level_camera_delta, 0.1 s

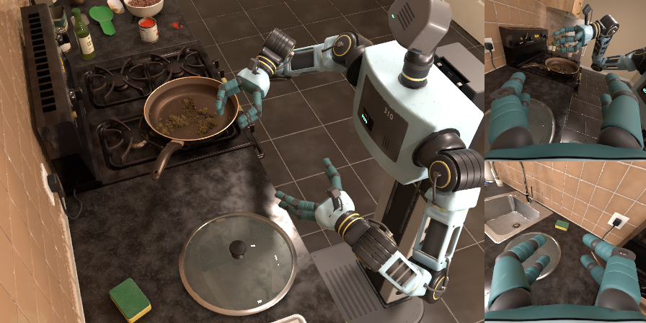R -34 858 926, -55 41 -73, -83 -16 54, 52, tips 19 -35 131, 19 33 131, -19 33 131, -19 -33 131. L 135 877 715, -52 13 84, 82 -21 54, 112, tips 19 66 131, 19 -66 131, -19 -66 131, -19 66 131. Camera 1184, -1 75 67, 100 1 0

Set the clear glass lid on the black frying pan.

R505549456510500488509t500497500i500505500m500505500r500495500 L500500500500500500500
